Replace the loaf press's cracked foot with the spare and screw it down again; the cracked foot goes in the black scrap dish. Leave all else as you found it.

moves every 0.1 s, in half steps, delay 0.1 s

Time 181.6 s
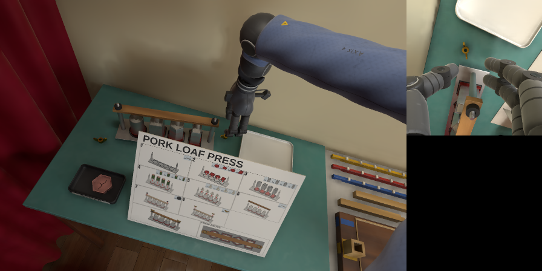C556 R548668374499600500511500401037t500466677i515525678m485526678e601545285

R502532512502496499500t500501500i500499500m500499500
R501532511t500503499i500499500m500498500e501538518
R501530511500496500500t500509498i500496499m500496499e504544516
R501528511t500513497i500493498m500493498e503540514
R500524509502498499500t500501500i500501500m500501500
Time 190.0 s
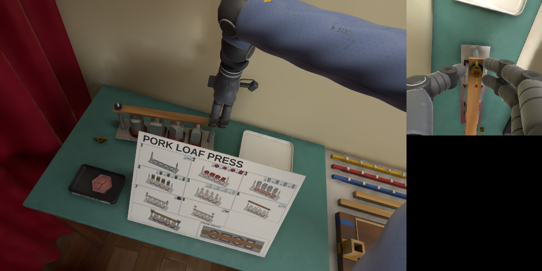C556 R534655373500600500491500400032t500472677i515526678m485527678e596540288

Rm500502500
hold
hold
R505494488
R521490468
R529488449
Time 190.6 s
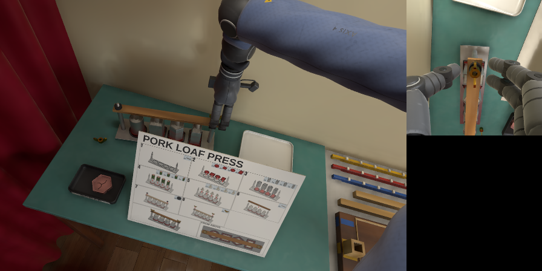C556 R536655370500600500491500400042t500467677i515532678m485531678e599540285

R523490443
R502496448
R476498454t500502500
R456498467e495494503
R443498489t500503499
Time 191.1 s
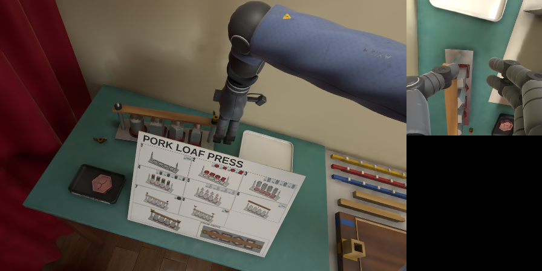C556 R536654358500600501491501400044t500465677i515532678m485531678e605540279

R442496512t500503499
R455498535
R478498550
R505500553
R529498543t500497501
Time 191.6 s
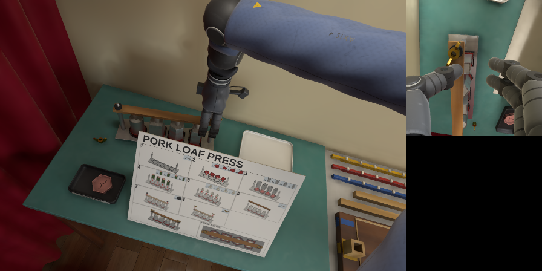C556 R527654365500600500491500400039t500470676i515532678m485531678e597539287

R546498524
R552496502t500496501e522502478
R549496477
R533496458
R510498446
